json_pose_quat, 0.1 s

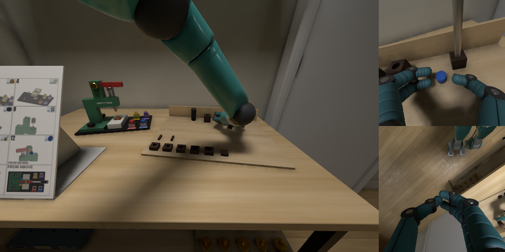R 332 -272 336, 0 1 -100, 0 100 1, 0, tips 0 -7 145, 12 3 146, -12 3 146. L 720 240 26, 75 42 -50, 36 -91 -23, 34, tips 0 26 130, 12 -25 131, -12 -25 131. Base. Head 37 26. Camera 181 55 268, 72 54 -44, 60 -80 0
{"right": {"position": [0.332, -0.272, 0.336], "rotation": [0.000, -0.001, 1.000, 0.003], "gripper": 0.000, "thumb": [0.000, -0.007, 0.145], "index": [0.012, 0.003, 0.146], "middle": [-0.012, 0.003, 0.146]}, "left": {"position": [0.720, 0.240, 0.026], "rotation": [0.190, -0.859, -0.107, -0.463], "gripper": 0.034, "thumb": [0.000, 0.026, 0.130], "index": [0.012, -0.025, 0.131], "middle": [-0.012, -0.025, 0.131]}, "base": [0.000, 0.000, 0.000], "head": [0.644, 0.454]}

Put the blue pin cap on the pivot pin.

{"right": {"thumb": [0.000, -0.006, 0.145], "index": [0.012, 0.002, 0.146], "middle": [-0.012, 0.002, 0.146]}, "left": {"position": [0.729, 0.245, 0.019], "rotation": [0.185, -0.860, -0.105, -0.464]}}
